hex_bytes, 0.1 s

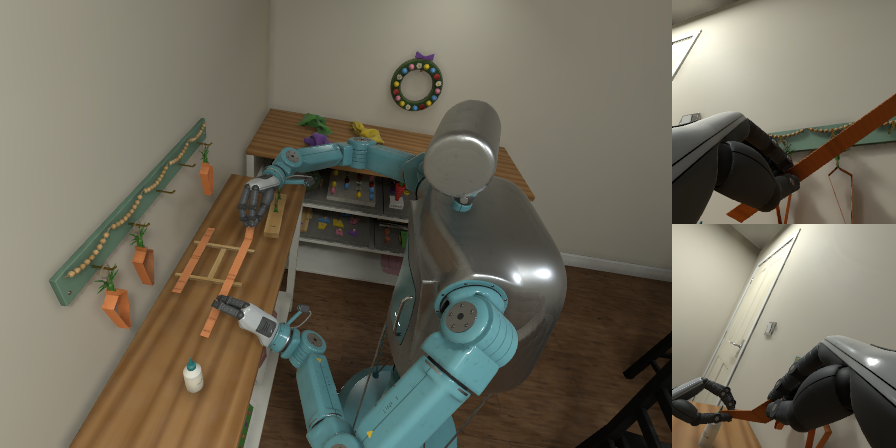R -123 577 700, -10 67 -74, -51 -67 -53, 0, tips 15 40 124, 21 52 125, 5 52 125. L -161 679 534, -88 13 45, 33 86 40, 0, tips 16 -43 122, 20 -52 124, 5 -54 123. Base. Camera 825, 9 62 78, 99 -14 0

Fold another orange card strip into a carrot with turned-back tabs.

81378E83281E8117E4FFF8008008008008008008008008008138157DD8068028C2FFF800800800800800800800800800800800800
